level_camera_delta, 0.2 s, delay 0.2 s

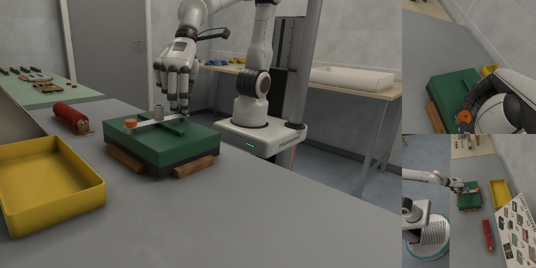R -45 208 772, -1 100 0, -26 0 -97, 19, tips 21 46 176, 34 88 178, 9 85 178, -14 60 80, -31 60 72. Camera 1145, 1 35 93, 100 -4 0

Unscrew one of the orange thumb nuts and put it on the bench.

R500500499500447499485t501510497i499493498m499495498r500500500l501500500
